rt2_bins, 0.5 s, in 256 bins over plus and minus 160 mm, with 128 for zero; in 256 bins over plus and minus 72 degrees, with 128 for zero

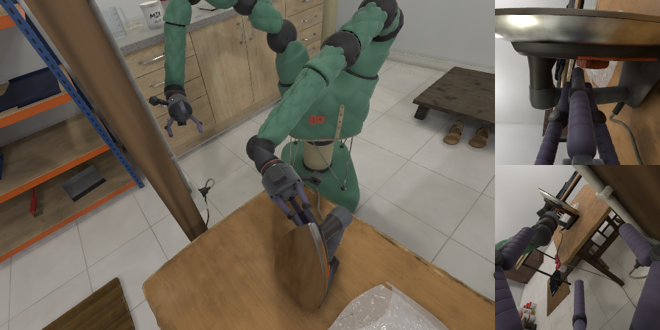R 431 -496 819, 89 46 -7, 42 -86 -29, 102. L 773 -124 800, 88 46 -11, 24 -63 -74, 15. Camera 1012 -160 1227, -69 -18 -70, -12 98 -14

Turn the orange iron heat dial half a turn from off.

0 128 128 128 128 128 128 0 75 103 140 121 141 127 118
